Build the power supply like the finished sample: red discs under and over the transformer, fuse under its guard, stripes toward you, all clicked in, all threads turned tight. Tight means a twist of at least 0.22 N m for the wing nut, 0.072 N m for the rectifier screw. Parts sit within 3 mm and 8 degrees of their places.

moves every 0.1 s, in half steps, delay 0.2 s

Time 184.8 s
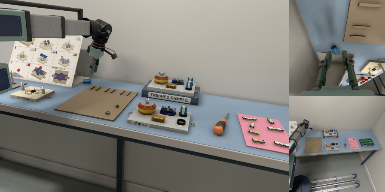C522 R435573520474596512487509401032e436516492

hold
hold
R500500500
R498504500
R494520502
R488540504500498500500
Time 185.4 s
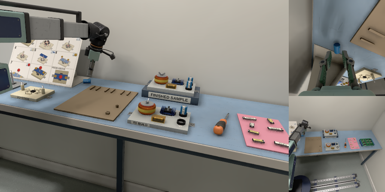C522 R431575523472595513513517402032e433519494

R484554508
R482556508
R486544506
R492530504
R496516502502500500500
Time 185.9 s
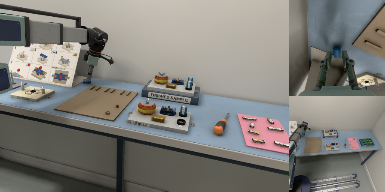C522 R429582523472595513514517402032e431526495

hold
hold
hold
R500500500500500500468
hold
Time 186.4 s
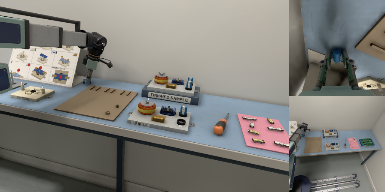C522 R427587524472595513514518403032e430529495

hold
hold
hold
hold
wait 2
R506474494500502500500
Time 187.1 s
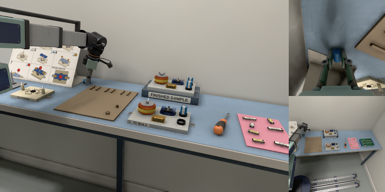C522 R427587524472595513514518403024e430529495

R516450484500506500500
R541442461500512500500
R566456436498516500500
R586474418498518500500
R594486408500516500500
R598492406500516500500
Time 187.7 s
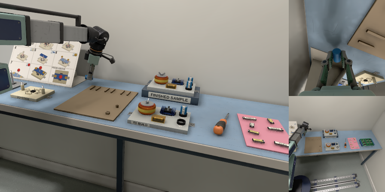C522 R431580520473595515510518402024e435522490

R598496404500516500500
R598498404498516498500
R598502404498514498500
R598504404498514500500
R598508406500514500500
